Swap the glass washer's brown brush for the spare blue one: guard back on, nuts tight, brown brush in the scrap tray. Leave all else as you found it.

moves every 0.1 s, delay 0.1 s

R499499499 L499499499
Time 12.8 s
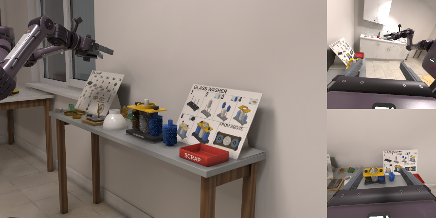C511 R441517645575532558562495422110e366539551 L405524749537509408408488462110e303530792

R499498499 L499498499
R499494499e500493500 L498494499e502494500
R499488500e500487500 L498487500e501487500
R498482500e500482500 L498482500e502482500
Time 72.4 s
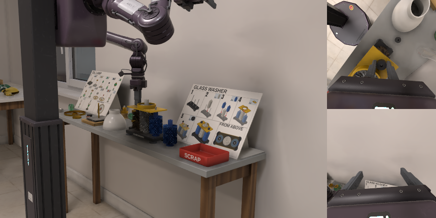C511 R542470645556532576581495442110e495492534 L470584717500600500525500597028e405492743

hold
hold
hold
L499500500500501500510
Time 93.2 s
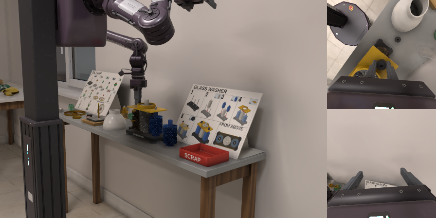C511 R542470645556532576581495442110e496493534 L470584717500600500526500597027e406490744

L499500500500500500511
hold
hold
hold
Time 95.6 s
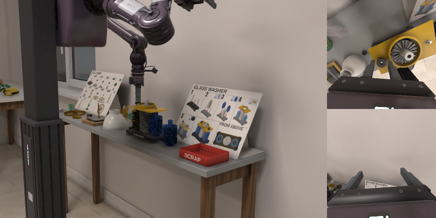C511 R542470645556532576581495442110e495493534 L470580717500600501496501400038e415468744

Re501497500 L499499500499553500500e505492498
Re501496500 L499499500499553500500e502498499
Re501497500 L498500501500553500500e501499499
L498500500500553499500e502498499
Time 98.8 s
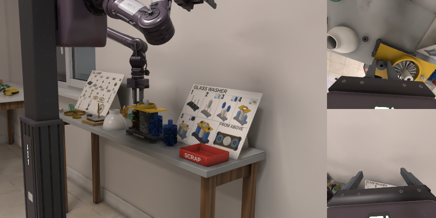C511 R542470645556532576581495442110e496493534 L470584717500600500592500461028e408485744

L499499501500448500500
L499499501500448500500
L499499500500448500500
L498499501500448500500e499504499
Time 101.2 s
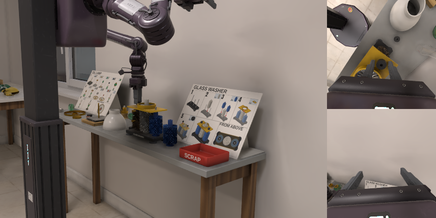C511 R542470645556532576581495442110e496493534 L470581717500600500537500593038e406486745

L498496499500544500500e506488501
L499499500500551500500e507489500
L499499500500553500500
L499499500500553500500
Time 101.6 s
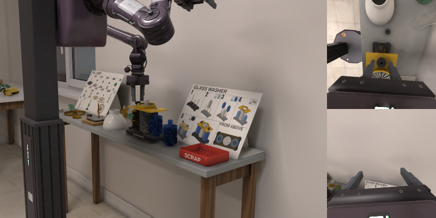C511 R542470645556532576581495442110e495493534 L470580717500600500590500544039e409481745

L499500500500553500500
L498500500500553500500
L498499500500553500500
L499499500500554500500
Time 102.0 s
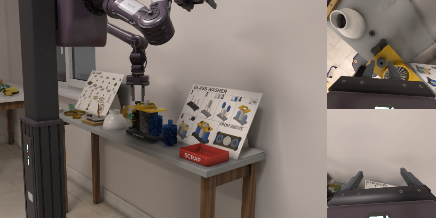C511 R542470645556532576581495442110e495493534 L470580717500600500593500464039e411477745

L499499500500553500500
L499499500500553500500
L499499500499553500500
L499499500499553500500e509486497
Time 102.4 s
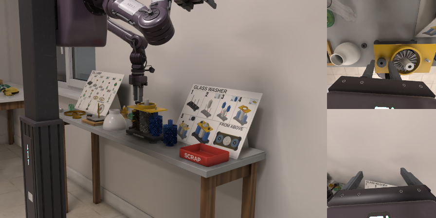C511 R542470645556532576581495442110e495493534 L470580717499600500537500407039e413472745

L498500500500553499500
L498499500500553499500
L498499500500553500500
L499499500500553500500e505497498
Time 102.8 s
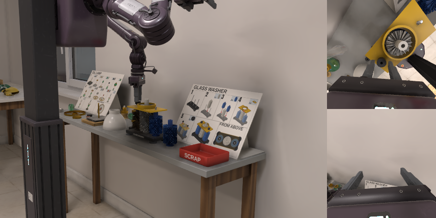C511 R542470645556532576581495442110e496493534 L470580717500600500457500410039e417466743

L499500500500553500500e502501500
L498500501500553500500e501502500
L499499501500553500500
L499505500500541500500
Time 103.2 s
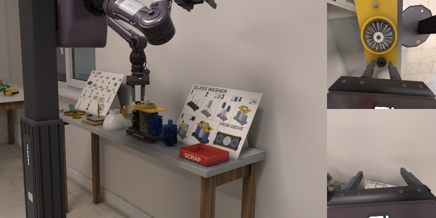C511 R542470645556532576581495442110e496492534 L470580717500600500404500470039e417465743

L499511500500526500500
L499509500500513500500
hold
L498500500
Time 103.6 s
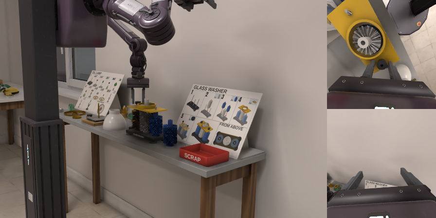C511 R542470645556532576581495442110e496493534 L470583717500600500400500495038e419465742

L498499500500500500480
hold
hold
L499500500
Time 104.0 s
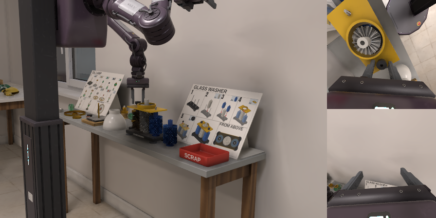C511 R542470645556532576581495442110e496493534 L470583717500600500400500495036e419465742

hold
hold
L499500500500498499500
L499500500500482499500
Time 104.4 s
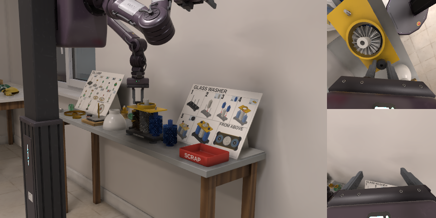C511 R542470645556532576581495442110e496493534 L470583717500600500400500494028e419465742

L499500500500461500500
L499499500500451499500
L499499500500448499500
L499499500500448499500
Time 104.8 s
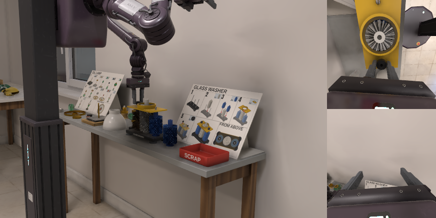C511 R542470645556532576581495442110e496493534 L470583717499600500427500432028e416471744

L499499500500449499500
L499499500500449499500
L499499500500448499500
L499499500500448499500
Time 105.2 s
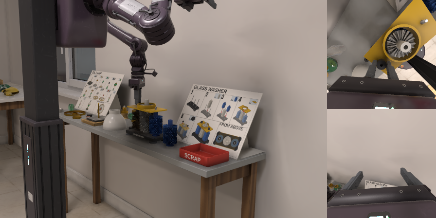C511 R542470645556532576581495442110e496493534 L470583717500600500498500400028e412477745

L499499500500448500500
L499499500500449500500
L499499501500449500500e497508499
L499498501500448500500
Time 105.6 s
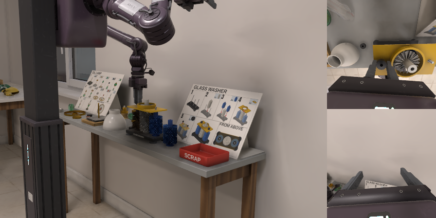C511 R542470645556532576581495442110e496493534 L470583717500600499570500428028e409482745

L499498501501448500500
L499498501501448500500
L499498501500448500500
L499498501500449500500
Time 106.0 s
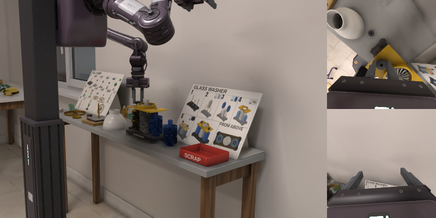C511 R542470645556532576581495442110e496493534 L470583717500600500600500501028e406488744

L499498501501449500500e499507498
L498499500500449500500e502499500
L498500500500448500500
L498499500500448500500e503499499
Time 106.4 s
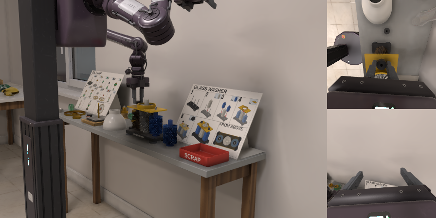C511 R542470645556532576581495442110e496493534 L470583717500600500569500572028e406489744

L498499500500450500500
L498499500500467500500e500500500
L498500500500488500500
L498500500500498500500
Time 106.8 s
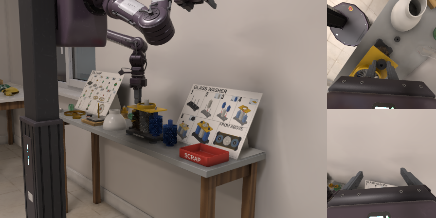C511 R542470645556532576581495442110e496493534 L470583717500600500526500597028e406489744

hold
hold
L498499500
L498494501
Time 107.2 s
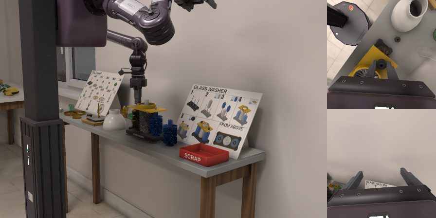C511 R542470645556532576581495442110e496493534 L470583717500600500526500597028e406489744

L499481503500502500500e504482504
L499475507500505500500e507470506
L500483514500511500500e504475505
L501493520500515500500e500486503
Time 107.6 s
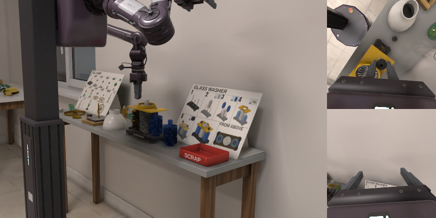C511 R542470645556532576581495442110e496493534 L470575720500600500535500594028e406480746

L502499522500516500500
L502501522500517500500
L501502522500517500500
L501501522500517500500
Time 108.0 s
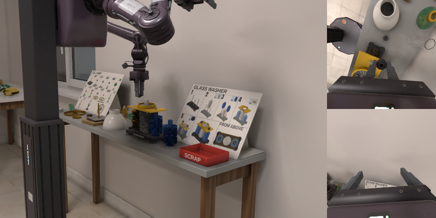C511 R542470645556532576581495442110e496493534 L471576730500600500558500582028e406477747

L501501522500517499500
L501502521500516499500
L501504521501516500500
L502510521501517500500
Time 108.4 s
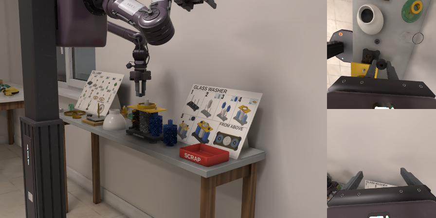C511 R542470645556532576581495442110e496493534 L472577740500600500577500564028e406476747

L501521520500516500500
L500532516500512500500
L500542508500506499500
L499547502500502499500
